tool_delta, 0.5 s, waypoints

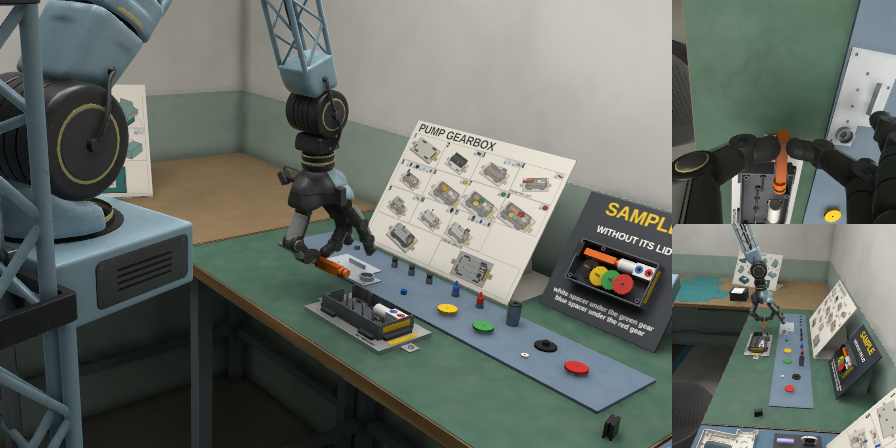R -1 507 1314, 7 100 7, 73 -10 68, 5, tips 0 -16 158, 30 101 173, 0 12 160, -30 101 173. Camera 579, 2 32 95, 100 -5 0

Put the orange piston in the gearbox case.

R441502515501498508496t500513492i500494502m500482488r500495502
